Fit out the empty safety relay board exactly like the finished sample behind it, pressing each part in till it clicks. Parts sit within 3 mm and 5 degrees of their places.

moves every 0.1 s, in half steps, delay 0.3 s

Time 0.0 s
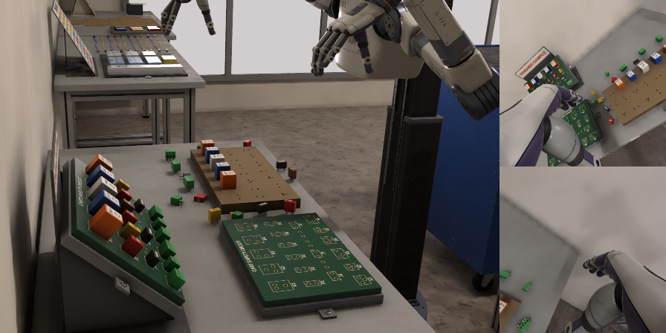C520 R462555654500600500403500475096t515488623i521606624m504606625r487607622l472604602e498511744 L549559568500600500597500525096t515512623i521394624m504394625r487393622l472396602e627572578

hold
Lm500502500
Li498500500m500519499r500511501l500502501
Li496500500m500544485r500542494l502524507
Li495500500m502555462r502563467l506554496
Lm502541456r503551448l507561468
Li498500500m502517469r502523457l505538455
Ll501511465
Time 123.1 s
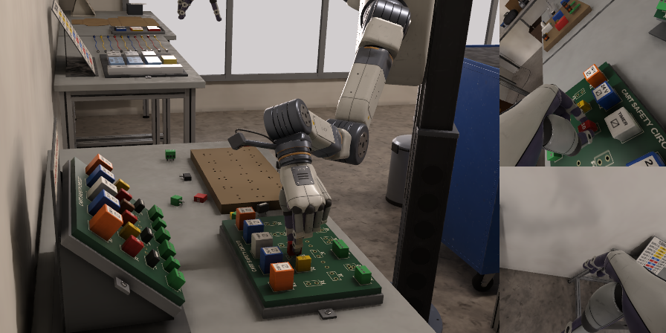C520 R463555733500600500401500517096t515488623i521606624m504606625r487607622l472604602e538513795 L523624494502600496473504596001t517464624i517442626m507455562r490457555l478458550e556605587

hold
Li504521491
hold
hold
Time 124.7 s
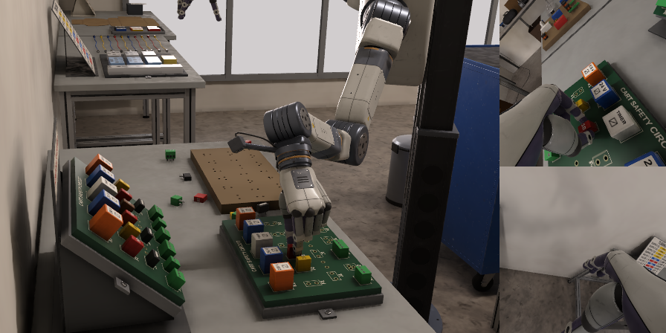C520 R463555732500600500401500517096t515488623i521606624m504606625r487607622l472604602e538513795 L523625494502600497473504596002t516465624i516441626m507455562r490457555l478458550e557606587

Lt499507500m500503504r501504504l501503503
Li500495500m500500505r500501505l501501504
Li500499500m500502505r500501503l501501506
L500490502m499500506r500500506
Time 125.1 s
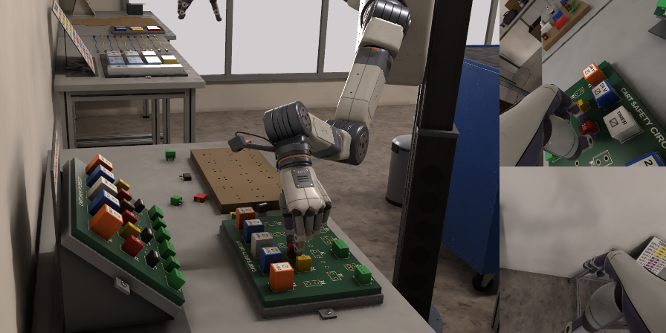C520 R463555733500600500401500517096t515488623i521606624m504606625r487607622l472604602e538513795 L523625494502600497473504596011t516471624i515435625m507455564r490458556l478459551e556606587

L498468504m500500502l500501504
L484450518501506494500m500500502r500500504
L461446541504514483500m500500502r500500502
L436456568507522473500l501500501e478486499
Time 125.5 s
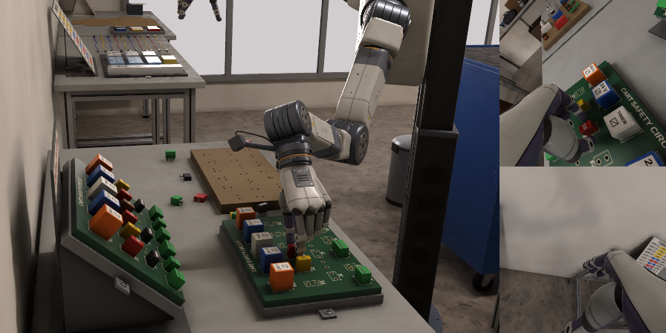C520 R463555733500600500401500517096t515488623i521606624m504606625r487607622l472604602e538513795 L523624495502600497473504596015t515474624i515432625m506457570r490460563l478460557e556606587

L420472584508526465500m500500502
L411486595507530461500m500499502
L407498600505532459500
L408502602503532461500
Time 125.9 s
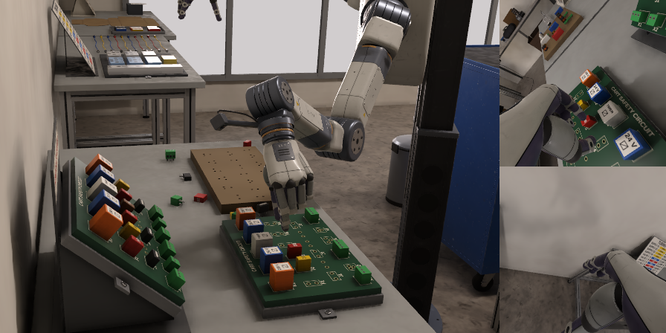C520 R463555733500600500401500517096t515488623i521606624m504606625r487607622l472604602e538513795 L515614504513599498483504598015t515474624i515432625m506457572r490460566l479461559e553603586

L410504602501532462500
L410506604499532460500
L410506604497532460500
L410504604495530460500
